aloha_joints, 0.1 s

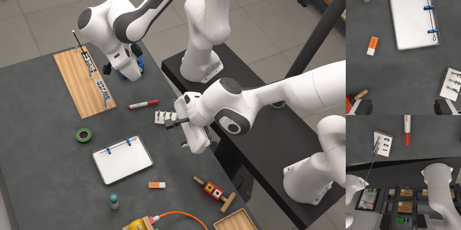R joints -7 -9 6 130 16 91 12, 429 -310 253, -52 28 -81, -34 -93 -11, 26. L joints 28 -4 15 143 -25 18 50, 441 -13 198, 39 -17 -90, -29 -96 5, 72. Camera 881 368 1209, -38 -38 -84, -81 58 10
[0.493, -0.068, 0.270, 2.495, -0.430, 0.322, 0.868, 0.90, -0.131, -0.159, 0.108, 2.277, 0.288, 1.597, 0.212, 0.32]

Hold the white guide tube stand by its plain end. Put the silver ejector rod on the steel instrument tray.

[0.487, -0.031, 0.344, 2.525, -0.748, 0.254, 1.170, 0.90, -0.112, -0.073, 0.122, 2.260, 0.378, 1.640, 0.272, 0.32]
